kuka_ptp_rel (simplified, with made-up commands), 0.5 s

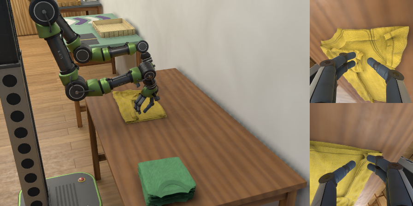R joints 2 7 95 18 -87 163, 489 -192 56, -37 9 -92, -87 -37 32, 26, tips 0 -22 145, 12 21 146, -12 21 147. L joints -7 22 75 19 -81 157, 580 114 59, -34 0 -94, 77 -57 -28, 26, tips 0 22 145, 12 -21 146, -12 -21 146. Torso joints 671. Base. Camera 62 -1770 876, 27 86 -43, 95 -31 -3

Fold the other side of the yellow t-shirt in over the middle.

R: PTP_REL {A1 -1.12, A2 2.28, A3 1.16, A4 -2.48, A5 5.99, A6 -0.67}
R: GRIP(25.9)
L: PTP_REL {A1 1.51, A2 -1.10, A3 5.78, A4 4.90, A5 0.35, A6 -11.10}
L: GRIP(26.4)
